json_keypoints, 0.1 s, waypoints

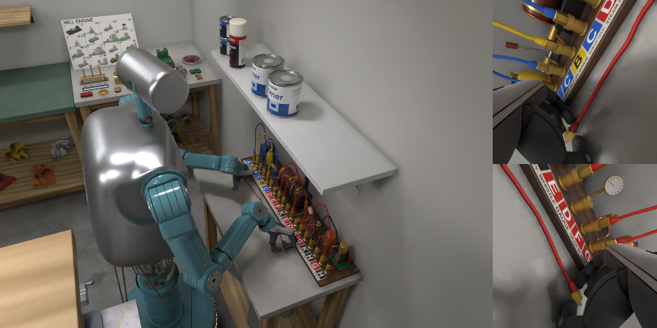R 453 -211 -1, -3 -42 -91, 100 -8 1, 10, tips 17 29 106, 18 64 107, 6 44 74. L 451 211 -2, -6 42 -90, -99 -16 0, 9, tips 17 -30 106, 18 -65 107, 6 -43 74. Base. Camera -28 -914 1131, 31 70 -65, 92 -38 3
{"right": {"points": [455.9, -160.9, 107.5, 438.1, -210.1, -1.5, 467.6, -212.5, -1.2], "thumb": [17.4, 29.3, 106.3], "index": [17.6, 64.0, 107.5], "middle": [6.4, 43.8, 74.2]}, "left": {"points": [459.0, 160.8, 107.0, 436.7, 209.0, -1.7, 465.8, 213.7, -1.6], "thumb": [17.0, -29.6, 106.3], "index": [17.5, -65.0, 107.2], "middle": [5.9, -43.2, 74.2]}, "base": [0.0, 0.0, 0.000]}

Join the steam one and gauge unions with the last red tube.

{"right": {"points": [456.8, -160.4, 104.7, 438.3, -209.3, -4.3, 468.3, -211.6, -4.2], "thumb": [17.7, 29.1, 106.5], "index": [17.5, 64.7, 107.7], "middle": [6.3, 43.8, 73.2]}, "left": {"points": [458.3, 161.3, 104.5, 436.6, 209.2, -4.4, 465.2, 213.3, -4.4], "thumb": [17.7, -29.6, 106.8], "index": [17.3, -64.5, 108.3], "middle": [5.7, -43.4, 73.7]}, "base": [0.0, -0.4, 0.000]}
